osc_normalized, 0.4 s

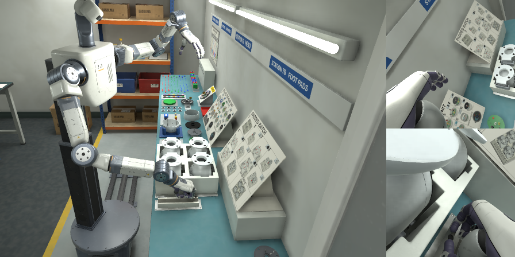R 614 -210 26, 6 2 -100, 87 49 6, 5, tips 17 32 106, 18 62 107, 6 43 74, -10 40 66, -21 39 59. L 469 343 572, 0 0 -100, -93 38 0, 96, tips 15 21 118, 21 -114 119, 4 -115 121, -13 -115 117, -28 -113 96. Base. Camera 858 -1173 929, -20 86 -47, 97 24 4

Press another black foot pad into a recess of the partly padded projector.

[0.000, 0.000, 0.000, 0.000, 0.000, 0.000, 0.98, 0.000, 0.024, 0.003, 0.001, -0.024, 0.007, 0.000, 0.000, 0.000, 0.000, 0.000, 0.000, 0.000, 0.000, 0.000, 0.000, 0.000, 0.000, 0.000, 0.000, 0.000, -1.00, 0.000, 0.000, 0.000, 0.000, 0.000, 0.000, 0.000, 0.000, 0.000, 0.000, 0.000, 0.000, 0.000, 0.000, 0.000, 0.000, 0.000, 0.000]
